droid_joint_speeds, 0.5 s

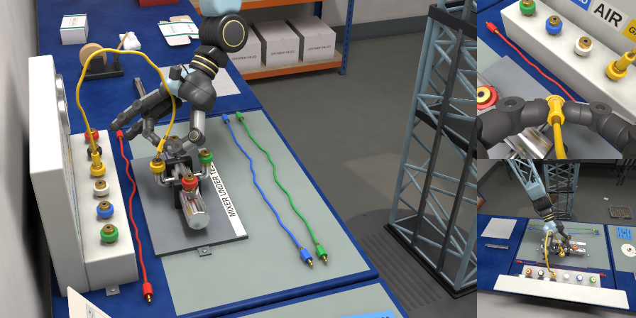R joints 30 76 19 109 -36 -39 61, 747 -17 919, 67 35 -66, 52 -85 8, 10, tips 0 -18 157, 30 102 173, 0 15 159, -30 102 173. Torso joints 819. Base. Camera 998 957 1574, -33 -75 -57, -91 40 0

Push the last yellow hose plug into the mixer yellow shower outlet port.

[-0.39, -0.26, -0.16, -0.18, 0.46, 0.92, 0.13, 1.00, 0.000, 0.000, 0.000, 0.000, -0.007, 0.004, 0.000, 0.000, 0.000, 0.000, -0.013, 0.006, 0.000, 0.000, 0.000, 0.000]
